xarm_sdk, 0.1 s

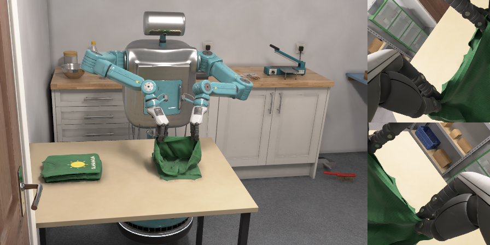R 576 -80 147, -1 0 -100, 96 29 -1, 0, tips 16 37 125, 25 47 125, 3 46 125. L 579 66 148, -1 1 -100, -94 34 1, 0, tips 13 -38 125, 21 -47 124, 3 -48 125. Base. Camera 2236 -378 856, -91 22 -35, 21 98 5
right.set_servo_cartesian([575.7, -79.6, 147.3, -179.5, -0.2, 106.6])
right.set_gripper_position(0)
right.move_thumb(15.6, 37.3, 125.2)
right.move_index(24.5, 47.5, 124.8)
right.move_middle(3.4, 45.8, 124.8)
left.set_servo_cartesian([579.4, 65.9, 147.7, 179.4, 0.3, -109.7])
left.set_gripper_position(0)
left.move_thumb(12.7, -38.0, 125.1)
left.move_index(21.0, -46.9, 124.4)
left.move_middle(3.2, -47.5, 124.9)
base.move(0.0, 0.0, 0.0)

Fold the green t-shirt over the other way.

right.set_servo_cartesian([559.1, -79.4, 162.3, -181.7, 0.1, 107.1])
right.move_thumb(17.0, 59.0, 117.4)
right.move_index(19.3, 35.9, 119.5)
right.move_middle(5.1, 39.9, 122.0)
left.set_servo_cartesian([561.4, 65.9, 161.7, 181.7, -0.1, -109.2])
left.move_thumb(17.3, -60.9, 117.0)
left.move_index(19.1, -35.4, 119.4)
left.move_middle(4.3, -42.2, 122.3)
